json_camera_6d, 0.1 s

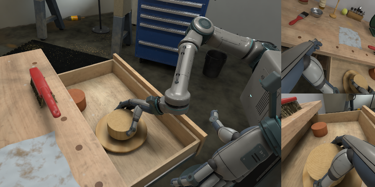R -68 102 718, -66 74 16, -45 -55 70, 93, tips 15 -13 120, 21 106 115, 4 106 121, -13 105 119, -31 120 82. L 103 105 398, -52 2 86, 58 -73 37, 93, tips 15 37 105, 21 -130 99, 4 -132 103, -13 -133 99, -32 -124 77. Camera 621, 7 -76 -65
{"right": {"position": [-0.068, 0.102, 0.718], "rotation": [-0.606, -0.390, -0.693, -0.451, -0.550, 0.703], "gripper": 0.093, "thumb": [0.015, -0.013, 0.120], "index": [0.021, 0.106, 0.115], "middle": [0.004, 0.106, 0.121], "ring": [-0.013, 0.105, 0.119], "little": [-0.031, 0.120, 0.082]}, "left": {"position": [0.103, 0.105, 0.398], "rotation": [-0.631, -0.686, -0.363, 0.579, -0.728, 0.367], "gripper": 0.093, "thumb": [0.015, 0.037, 0.105], "index": [0.021, -0.130, 0.099], "middle": [0.004, -0.132, 0.103], "ring": [-0.013, -0.133, 0.099], "little": [-0.032, -0.124, 0.077]}}

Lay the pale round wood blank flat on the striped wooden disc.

{"right": {"position": [-0.067, 0.101, 0.717], "rotation": [-0.606, -0.390, -0.693, -0.451, -0.549, 0.703], "gripper": 0.089, "thumb": [0.016, 0.028, 0.121], "index": [0.020, 0.091, 0.120], "middle": [0.004, 0.087, 0.124], "ring": [-0.012, 0.099, 0.122], "little": [-0.031, 0.120, 0.083]}, "left": {"position": [0.103, 0.105, 0.398], "rotation": [-0.630, -0.686, -0.363, 0.580, -0.727, 0.368], "gripper": 0.093, "thumb": [0.015, 0.037, 0.105], "index": [0.021, -0.131, 0.099], "middle": [0.004, -0.132, 0.103], "ring": [-0.013, -0.132, 0.099], "little": [-0.032, -0.124, 0.077]}}
